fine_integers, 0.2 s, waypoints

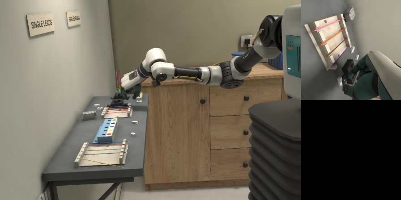R 487 -571 895, 0 -58 -82, 100 1 -1, 6, tips 15 32 125, 15 62 126, 6 44 74, -10 40 66, -21 39 59. Base. Camera 599 781 1267, -14 -95 -28, -98 16 -7
48705,-57148,89503,18601,18807,-5960,603,1517,3171,12466,1527,6197,12555,638,4350,7416,-1010,3984,6594,-2147,3923,5943,0,0,0

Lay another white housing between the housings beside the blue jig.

48426,-58532,89294,18932,18566,-5993,663,1526,3147,12470,1535,6254,12565,636,4341,7369,-1016,3962,6556,-2120,3923,5944,-12,20,2
